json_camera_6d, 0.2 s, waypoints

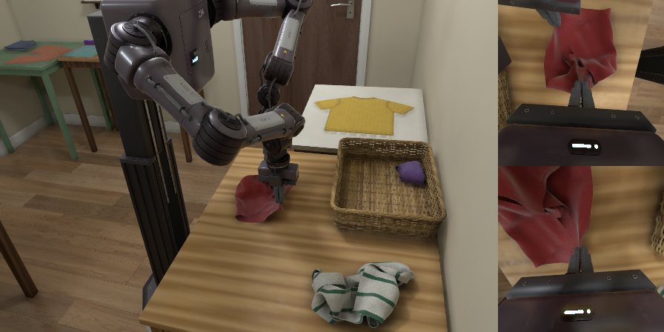R 93 100 1227, 8 83 55, 95 10 -29, 2. L 63 -25 1318, 1 93 36, -96 -10 28, 2. Base. Camera 820, -8 -84 -54
{"right": {"position": [0.093, 0.100, 1.227], "rotation": [0.296, -0.542, 0.787, 0.952, 0.100, -0.290], "gripper": 0.002}, "left": {"position": [0.063, -0.025, 1.318], "rotation": [-0.296, 0.347, -0.890, -0.955, -0.101, 0.278], "gripper": 0.002}, "base": [0.000, 0.000, 0.000]}

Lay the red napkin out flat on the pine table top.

{"right": {"position": [0.082, 0.039, 1.178], "rotation": [0.299, -0.541, 0.786, 0.951, 0.104, -0.290], "gripper": 0.000}, "left": {"position": [0.069, -0.027, 1.335], "rotation": [-0.297, 0.345, -0.890, -0.955, -0.099, 0.279], "gripper": 0.012}, "base": [0.000, -0.001, 0.000]}
